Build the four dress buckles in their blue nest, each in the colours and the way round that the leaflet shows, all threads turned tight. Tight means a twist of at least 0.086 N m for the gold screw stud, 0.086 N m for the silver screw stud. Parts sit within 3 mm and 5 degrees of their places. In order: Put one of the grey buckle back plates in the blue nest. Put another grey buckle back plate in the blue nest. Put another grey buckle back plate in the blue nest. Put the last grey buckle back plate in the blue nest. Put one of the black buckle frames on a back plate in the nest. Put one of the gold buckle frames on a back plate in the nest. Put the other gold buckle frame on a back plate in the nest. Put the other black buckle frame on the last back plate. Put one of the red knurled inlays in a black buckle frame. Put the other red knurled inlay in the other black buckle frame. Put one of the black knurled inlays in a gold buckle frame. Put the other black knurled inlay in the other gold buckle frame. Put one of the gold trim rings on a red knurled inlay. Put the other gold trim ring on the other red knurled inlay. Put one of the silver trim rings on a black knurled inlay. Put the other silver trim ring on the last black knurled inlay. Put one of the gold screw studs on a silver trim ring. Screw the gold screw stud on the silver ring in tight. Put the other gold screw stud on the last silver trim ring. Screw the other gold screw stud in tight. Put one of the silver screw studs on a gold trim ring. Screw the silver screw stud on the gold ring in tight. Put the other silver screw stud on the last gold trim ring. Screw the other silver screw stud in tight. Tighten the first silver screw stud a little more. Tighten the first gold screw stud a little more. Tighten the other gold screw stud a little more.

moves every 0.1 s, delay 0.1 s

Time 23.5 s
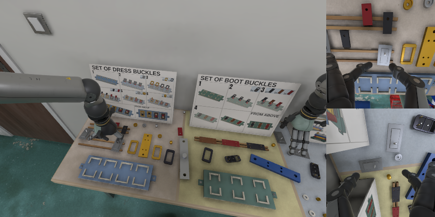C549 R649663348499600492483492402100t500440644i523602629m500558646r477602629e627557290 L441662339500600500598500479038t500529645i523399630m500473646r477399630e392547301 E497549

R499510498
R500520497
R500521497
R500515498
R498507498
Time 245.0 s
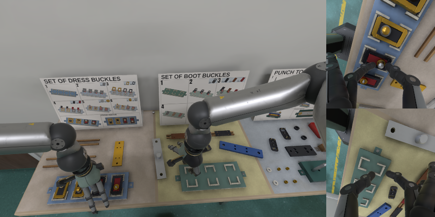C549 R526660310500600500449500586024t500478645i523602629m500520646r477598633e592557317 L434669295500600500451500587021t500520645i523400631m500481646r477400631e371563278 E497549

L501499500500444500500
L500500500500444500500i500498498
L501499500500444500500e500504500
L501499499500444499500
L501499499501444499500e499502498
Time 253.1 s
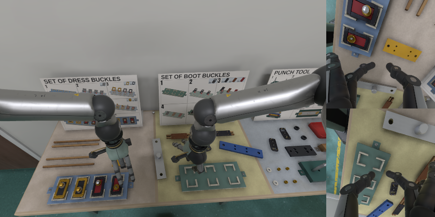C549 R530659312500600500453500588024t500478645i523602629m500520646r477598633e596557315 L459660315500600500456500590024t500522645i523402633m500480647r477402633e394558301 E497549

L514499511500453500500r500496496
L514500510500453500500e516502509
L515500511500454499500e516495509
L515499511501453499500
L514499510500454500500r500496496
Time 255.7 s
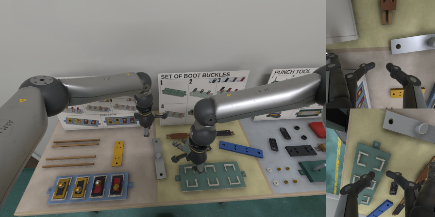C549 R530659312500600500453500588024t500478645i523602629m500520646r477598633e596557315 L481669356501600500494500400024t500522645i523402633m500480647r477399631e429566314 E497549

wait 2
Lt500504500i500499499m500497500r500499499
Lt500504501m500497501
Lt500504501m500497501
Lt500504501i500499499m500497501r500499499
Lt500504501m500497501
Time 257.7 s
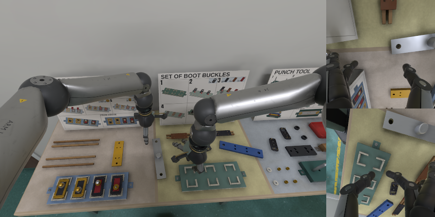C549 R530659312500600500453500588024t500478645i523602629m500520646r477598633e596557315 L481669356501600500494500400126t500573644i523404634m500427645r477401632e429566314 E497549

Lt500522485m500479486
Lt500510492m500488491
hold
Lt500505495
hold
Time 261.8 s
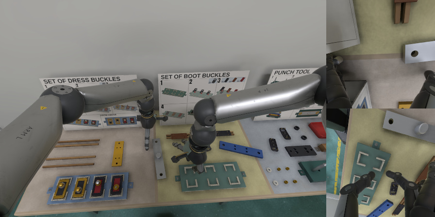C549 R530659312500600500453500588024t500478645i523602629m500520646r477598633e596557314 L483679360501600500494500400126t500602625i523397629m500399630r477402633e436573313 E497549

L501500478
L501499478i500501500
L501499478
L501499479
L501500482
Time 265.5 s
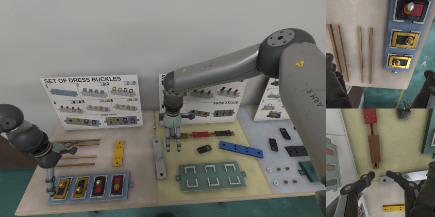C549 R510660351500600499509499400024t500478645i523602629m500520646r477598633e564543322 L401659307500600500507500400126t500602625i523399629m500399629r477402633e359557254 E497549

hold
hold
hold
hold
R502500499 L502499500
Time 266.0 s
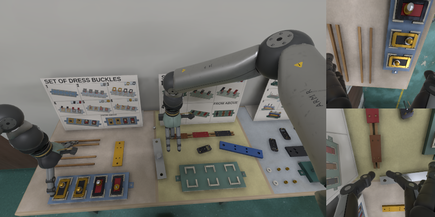C549 R509660351500600500510500401024t500478645i523602629m500520646r477598633e563544323 L401659307500600500507500400126t500602625i523399629m500399629r477402633e359557254 E497549

hold
R502499498 L502498500
hold
R501499499
hold
B499504502
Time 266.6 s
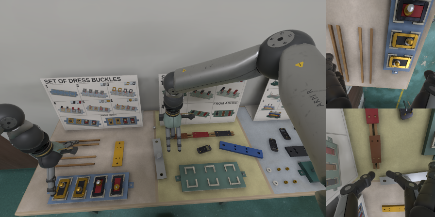C549 R510660351500600500510500401024t500478645i523602629m500520646r477598633e564544323 L401659307500600500507500400126t500602625i523399629m500399629r477402633e359557255 E497549

B498515507
B496528512
L496501498 B495536515
B496533514
B498520509
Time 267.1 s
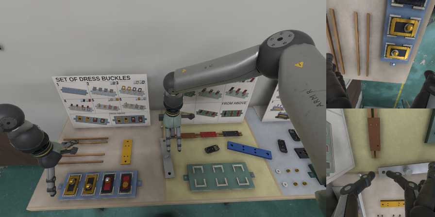C549 R509660351500600500510500401024t500478645i523602629m500520646r477598633e562544322 L400659307500600500507500400126t500602625i523399629m500399629r477402633e358557254 E497549

L504498500500500500500
hold
hold
hold
hold
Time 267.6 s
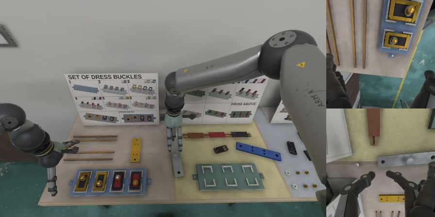C549 R510660351500600499510499401024t500478645i523602629m500520646r477598633e563544322 L401659307500600500507500400126t500602625i523399629m500399629r477402633e358557255 E497549

hold
hold
hold
hold
R502499501
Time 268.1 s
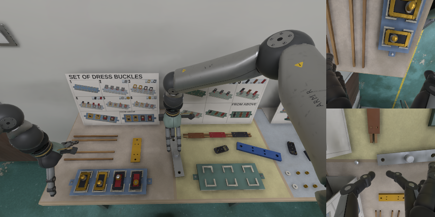C549 R510660351501600500510500401024t500478645i523602629m500520646r477598633e564544323 L401659307501600500508500400126t500602625i523399629m500399629r477402633e360557254 E497549

R500500511
R500501523e490511501
R502503536e487517502
R503506542500499500500e478521501 L501499499
R503512532e479524500
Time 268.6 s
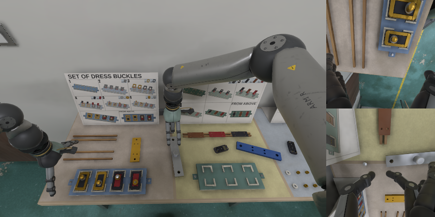C549 R510660361500600499510499401024t500478645i523602629m500520646r477598633e560547323 L401659307500600500507500400126t500602625i523399629m500399629r477402633e359557254 E497549

R502517516e486525498
R501511505
hold
hold
hold
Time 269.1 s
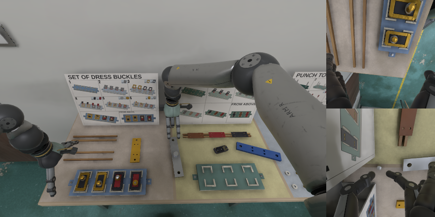C549 R510666370500600499511499401024t500478645i523602629m500520646r477598633e554556323 L401659307500600500507500400126t500602625i523399629m500399629r477402633e359557254 E497549

hold
hold
hold
R500499499
hold
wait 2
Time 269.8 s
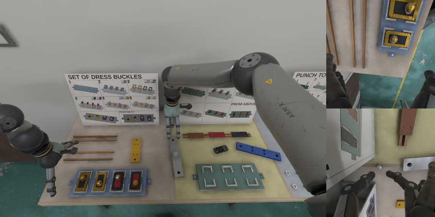C549 R510666370500600499511499401024t500478645i523602629m500520646r477598633e554556323 L401659307500600500507500400126t500602625i523399629m500399629r477402633e359557254 E497549

R502510500
R502520501
R501521500
R501514500
R501507499
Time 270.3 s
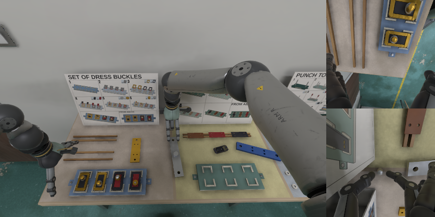C549 R510674371500600499511499401024t500478645i523602629m500520646r477598633e552561322 L401659307500600500507500400126t500602625i523399629m500399629r477402633e359557254 E497549

hold
hold
Rt500502500m500499500
Rt500505500m500496500
Rt500505500
Rt500505500m500496500
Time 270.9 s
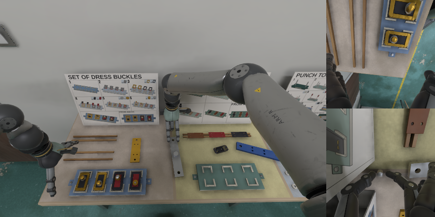C549 R510675371500600499511499401020t500481645i523602629m500518646r477598633e551562322 L401659307500600500507500400126t500602625i523399629m500399629r477402633e359557254 E497549

Rt500505500m500496500
Rt500505500m500496500
Rt500505500m500496500
Rt500502499i500499501m500497499
R501500498t500503498i500496503m500494497r500502498
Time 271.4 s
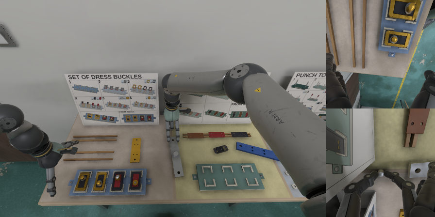C549 R510675371500600499511499401012t500485646i523602629m500515647r477598633e551562322 L401659307500600500507500400126t500602625i523399629m500399629r477402633e359557254 E497549

Ri500495504r500500499
Rt500505498i500494505m500493498r500499501
R501497499
R501493499i500495504r500501499
R501482499i500494504
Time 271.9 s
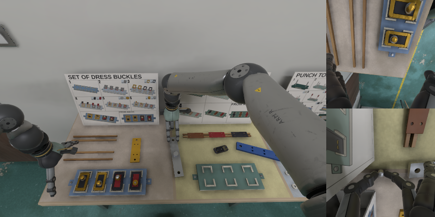C549 R510674371500600499511499401011t500486645i523596634m500514647r477595635e551562322 L401659307500600500507500400126t500602625i523399629m500399629r477402633e359557254 E497549

R500472496500498500500i500494504r500499500
R495467486500486500500i500495503r500497502
R488470473500472500500r500496503
R483481463500462500500r500495503
R480493458500457500500
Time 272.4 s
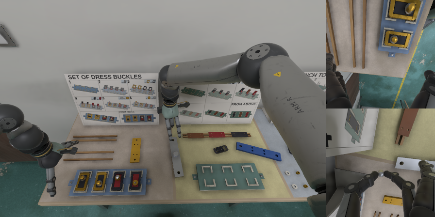C549 R506661363500600500538500408011t500486645i523589639m500514647r477592637e556550323 L401659307500600500507500400126t500602625i523399629m500399629r477402633e359557254 E497549

R479499457500455500500
R479500457500454500500e491493499
R480500457500454500500
R480500456500454500500
R480499457500455500500
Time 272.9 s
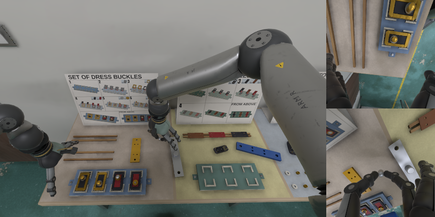C549 R495661341501600501595500468011t500486645i523589639m500514647r477589639e553543322 L401659307500600500508500400126t500602625i523399629m500399629r477402633e359557254 E497549

R479499456499454500500
R480500457499455500500
R480500458500455501500
R480500457500455501500e476499494
R481499457500455500500e482509497
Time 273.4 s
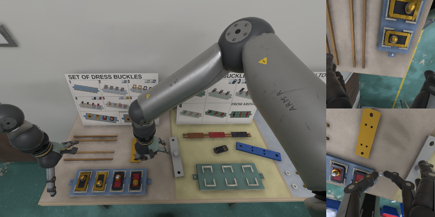C549 R484661318500600500586500552011t500486645i523589639m500514647r477589639e540537319 L401659307500600500507500400126t500602625i523399629m500399629r477402633e359557254 E497549

R481499458500456500500e484517498
R482500462500459500500e481513496
R485504469500467500500e482514496
R490506479500478500500e489515498
R496505490500490501500e497510500
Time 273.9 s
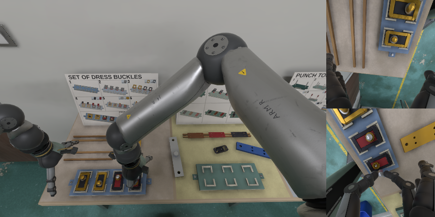C549 R474662298500600500530500595011t500486645i523589639m500514647r477589639e530543317 L401660307500600500507500400126t500602625i523399629m500399629r477402633e359557255 E497549

R500501496500497501500e499503500
Re500501500
hold
hold
hold
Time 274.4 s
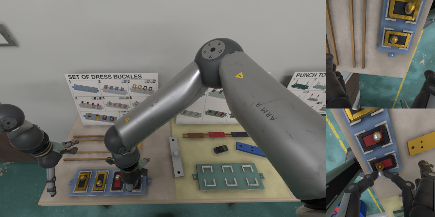C549 R473663297500600500525500597011t500486645i523589639m500514647r477589639e529545317 L401659307500600500507500400126t500602625i523399629m500399629r477402633e359557255 E497549

hold
Lt500499501m500500501
Lt500493507m500506506
Lt500483514i500499500m500517512
Lt500477517i500501501m500525515
Lt500478515i500501501m500522512r500498498
Li500499500
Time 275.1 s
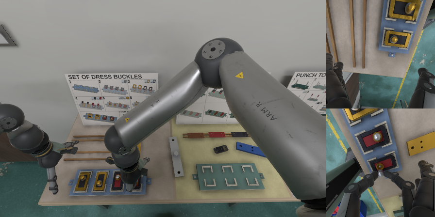C549 R473663297500600500525500597011t500486645i523589639m500514647r477589639e529545317 L401659307500600500507500400126t500590636i523398629m500413640r477402633e359557255 E497549

Li500499500
Li500499500m500502501r500495495
Lr500494495
R500503499e499507500
R497510499e498518500 Lr500497497
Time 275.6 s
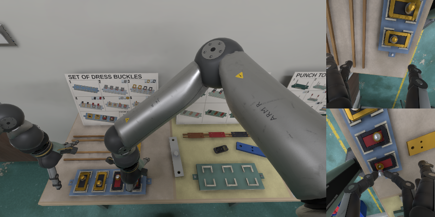C549 R473663297500600500525500597011t500486645i523589639m500514647r477589639e529545317 L401659307500600500507500400126t500576645i523398629m500426647r477402633e359557255 E497549

R496513499501500500500e499524501 Lr500498498
R499511499e500522501
R500508500e500513500
R501503499e500507500 Lr500499499
Re500502500
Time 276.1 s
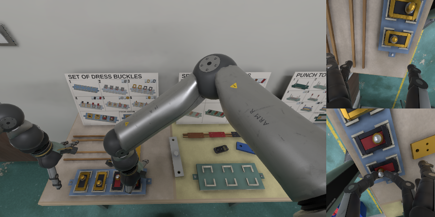C549 R472668297500600500525500597011t500486645i523589639m500514646r477589639e529554318 L401659307500600500507500400126t500575645i523398630m500426647r477398630e359557254 E497549

hold
hold
R501500500500511500500 Lt500497499m500504500
R501500500500524500500 Lt500494499m500507500
R502500500500537500500 Lt500491500m500510500
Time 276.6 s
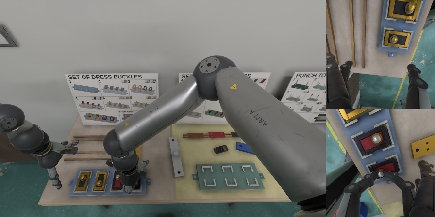C549 R472669297500600501527499596011t500485645i523589639m500514646r477589639e530555318 L401659307500600500507500400126t500575645i523398630m500426647r477398629e359557255 E497549

R502500500499547500500 Lt500490500m500510500
R501500500499552500500 Lt500490500m500510500
R502500500500554500500 Lt500492500m500510500
R502500500500553500500 Lt500494500m500511500
R502500500500553500500 Lt500494500m500511500
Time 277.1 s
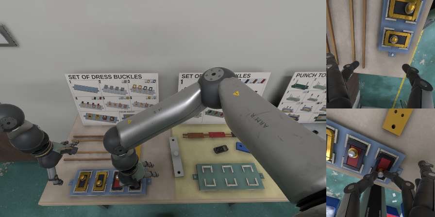C549 R472669297500600500592500540011t500485645i523589639m500514646r477589639e534564318 L401659307500600500507500400100t500561645i523398630m500443647r477398629e359557255 E497549

R502500500500553500500e501508499 Lt500494499m500511498
R502500500500553500500e501502500 Lt500493499m500511493
R502500499500553500500e499498500 Lt500492499m500511489
R502500499500553500500e500500500 Lt500491499m500511486
R501500499500553500500e499498500 Lt500491496m500510490
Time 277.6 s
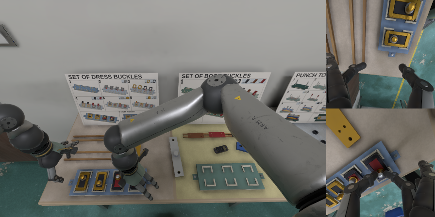C549 R472669297500600500583500445011t500485645i523589639m500513646r477589639e536567318 L401659307500600500507500400073t500552645i523398630m500461640r477398629e359557255 E497549

R501500499499553500500e500500500 Lt500491493m500510495
R501500499499553500500e502503500 Lt500491490m500510498
R502500499500553500500e501502500 Lt500490488m500511500
R502500499500553500500e500501500 Lt500490490m500505500
R501500499500553500500e499499500 Lt500491494m500505500
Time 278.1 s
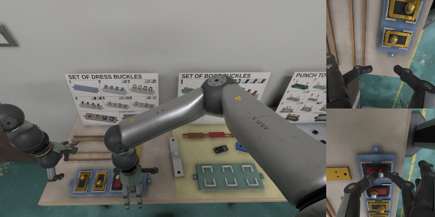C549 R472669297500600500499500400011t500485645i523589639m500514646r477589639e536568318 L401659307500600500507500400042t500537635i523398630m500477631r477398629e359557255 E497549

R500500499500554500500e501501500 Lt500493498m500504500
R500500499500553500500t500504499m500493497e500499500 Lt500494500
R501500500500554501500 Lt500494501
R501500500500552500500e500500500 Lt500494500
R501500500499553500500e499499500 Lt500495500
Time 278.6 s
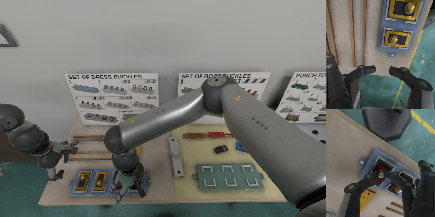C549 R472669297500600500415500447010t500486645i523589639m500514646r477589639e536569319 L401659307500600500507500400025t500526629i523398630m500483631r477398629e359557255 E497549

R500500500500553500500e498497500 Lt500495500
R501500500500554500500e500500500 Lt500500499
R501500500500551500500e499498500 Lt500499499i500501500m500504498r500503502
R501500501500541500500e499498500 Lt500499500i500499499m500500499r500499500
R502500501500530500500 Lt500499500m500501500r500499500
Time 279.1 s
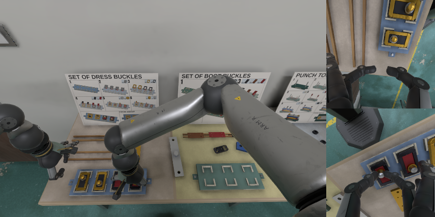C549 R472669296500600500409500541010t500486645i523589639m500514646r477589639e536568319 L401659307500600500507500400020t500521629i523399631m500484631r477398630e359557255 E497549

R502500500500517500500 Lt500497500m500498501
Lt500498500i500496497
hold
Li500499498r500499499
Lr500498498
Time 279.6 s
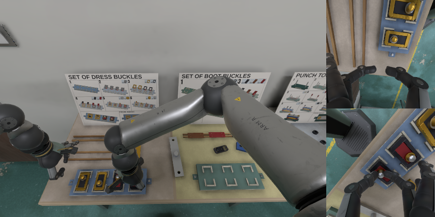C549 R472669296500600500424500566010t500486645i523589639m500514646r477589639e536569318 L401659307500600500507500400018t500519629i523398630m500483631r477399631e360557255 E497549

hold
Li500499500
L500499499i500501501
Li500500501
hold
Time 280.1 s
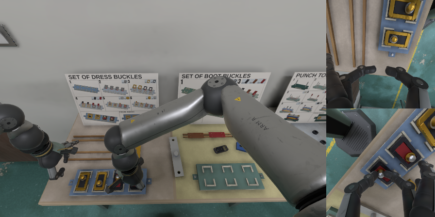C549 R472669296500600500424500565010t500486645i523589639m500514646r477589639e536569318 L401659307500600500507500400018t500519629i523397629m500483631r477399631e359557255 E497549

hold
R502500501500501500500t500502499m500496499
Rt500499500m500499500
R502500500501490500500m500501500
R502499499501477500500
R501499498500462500500t500499500m500501500e495486501
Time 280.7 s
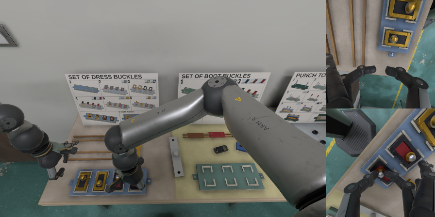C549 R472669297500600500422500562013t500485645i523589639m500515646r477589639e536569318 L401659307500600500507500400018t500519629i523397629m500483631r477399631e359557255 E497549

R500499498500451500500m500501500
R500499498500445500500t500497500m500503500
R501499498500444500500e491483499
R501499499500445501500t500497500i500502499m500501500r500502499
R501499499500446501500t500497500i500508495r500508495e494488499
